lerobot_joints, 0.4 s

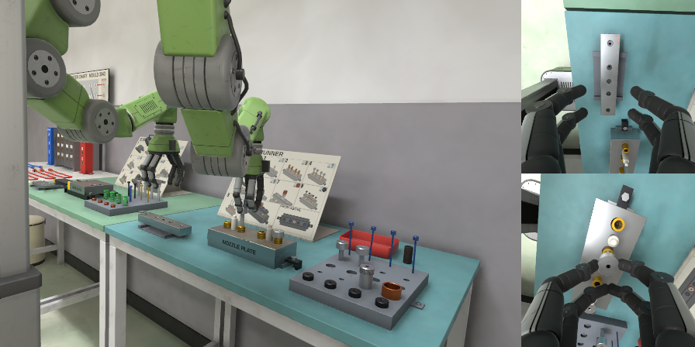R joints -30 19 18 75 121 145 132, 500 42 94, 1 0 -100, 94 34 1, 21, tips 18 -18 146, 18 19 146, -18 5 142, -18 -5 141. L joints 22 -26 75 62 123 145 -79, 431 336 129, 0 0 -100, 100 0 0, 60, tips 18 38 147, 18 -38 147, -18 -38 147, -18 38 147. Torso joints 828. Base. Camera -197 -546 299, 78 62 -12, 63 -78 6
{"right_j1.pos": -30.0, "right_j2.pos": 18.5, "right_j3.pos": 18.1, "right_j4.pos": 75.5, "right_j5.pos": 121.4, "right_j6.pos": 145.3, "right_j7.pos": 131.7, "right_grip.pos": 17, "right_thumb_x.pos": 18.4, "right_thumb_y.pos": -18.0, "right_thumb_z.pos": 146.2, "right_index_x.pos": 18.4, "right_index_y.pos": 19.3, "right_index_z.pos": 146.4, "right_middle_x.pos": -18.4, "right_middle_y.pos": 5.0, "right_middle_z.pos": 141.8, "right_ring_x.pos": -18.4, "right_ring_y.pos": -5.5, "right_ring_z.pos": 141.3, "left_j1.pos": 21.7, "left_j2.pos": -25.9, "left_j3.pos": 75.0, "left_j4.pos": 62.3, "left_j5.pos": 122.8, "left_j6.pos": 144.5, "left_j7.pos": -78.9, "left_grip.pos": 47, "left_thumb_x.pos": 18.4, "left_thumb_y.pos": 37.9, "left_thumb_z.pos": 146.9, "left_index_x.pos": 18.4, "left_index_y.pos": -38.0, "left_index_z.pos": 146.5, "left_middle_x.pos": -18.4, "left_middle_y.pos": -38.0, "left_middle_z.pos": 146.5, "left_ring_x.pos": -18.4, "left_ring_y.pos": 38.0, "left_ring_z.pos": 146.6, "t1.pos": 828.1, "forward.pos": 0.0, "left.pos": 0.0, "turn_left.pos": 0.0}

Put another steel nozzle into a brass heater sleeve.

{"right_j1.pos": -29.9, "right_j2.pos": 18.8, "right_j3.pos": 16.2, "right_j4.pos": 75.7, "right_j5.pos": 123.7, "right_j6.pos": 142.3, "right_j7.pos": 133.9, "right_grip.pos": 5, "right_thumb_x.pos": 18.3, "right_thumb_y.pos": 4.7, "right_thumb_z.pos": 136.1, "right_index_x.pos": 18.4, "right_index_y.pos": -13.6, "right_index_z.pos": 130.8, "right_middle_x.pos": -18.4, "right_middle_y.pos": -11.5, "right_middle_z.pos": 133.0, "right_ring_x.pos": -18.4, "right_ring_y.pos": 11.0, "right_ring_z.pos": 132.7, "left_j1.pos": 21.7, "left_j2.pos": -25.9, "left_j3.pos": 75.0, "left_j4.pos": 62.3, "left_j5.pos": 122.8, "left_j6.pos": 144.5, "left_j7.pos": -78.9, "left_grip.pos": 48, "left_thumb_x.pos": 18.4, "left_thumb_y.pos": 38.2, "left_thumb_z.pos": 146.9, "left_index_x.pos": 18.4, "left_index_y.pos": -37.8, "left_index_z.pos": 147.1, "left_middle_x.pos": -18.4, "left_middle_y.pos": -37.8, "left_middle_z.pos": 147.1, "left_ring_x.pos": -18.4, "left_ring_y.pos": 37.6, "left_ring_z.pos": 147.1, "t1.pos": 828.1, "forward.pos": 0.0, "left.pos": 0.0, "turn_left.pos": 0.0}
